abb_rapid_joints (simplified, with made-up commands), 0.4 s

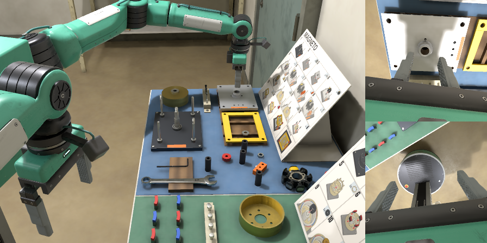R joints 110 41 -82 126 -66 98 -92, 404 -130 284, 0 0 -100, 0 -100 0, 110. L joints 104 77 -116 65 98 -80 -3, 528 743 76, 0 -1 -100, 18 -98 1, 44. Torso joints 584. Base. Camera 730 -471 731, -27 78 -57, 95 31 -2
T_ROB_R: MoveAbsJ [109.5,40.7,-82.0,125.7,-65.7,97.7,-92.3], v10, fine, tool0;
T_ROB_R: g_MoveTo 110.0;
T_ROB_L: MoveAbsJ [104.5,77.4,-116.1,64.9,98.4,-80.4,-3.3], v10, fine, tool0;
T_ROB_L: g_MoveTo 44.5;
Set_torso [583.9];
Set_base [0.0,0.0,0.0];

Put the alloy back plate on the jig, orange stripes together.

T_ROB_L: MoveAbsJ [104.1,77.3,-116.2,64.9,98.2,-79.6,-3.2], v10, fine, tool0;
Set_base [0.1,0.0,0.0];
